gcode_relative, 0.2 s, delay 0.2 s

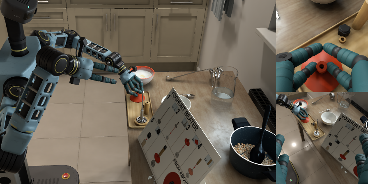R 370 -267 1216, 52 64 -57, 81 -57 11, 112, tips 19 -66 131, 19 66 131, -19 66 131, -19 -66 131. L 569 201 798, 61 -45 -66, -59 -81 0, 0, tips 19 9 129, 19 -7 128, -19 -15 131, -19 14 130. Base. Camera 403 -1181 1778, 9 81 -58, 100 -9 3

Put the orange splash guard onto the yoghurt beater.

T2 G91 G1 X0.1 Y-9.4 Z39.1
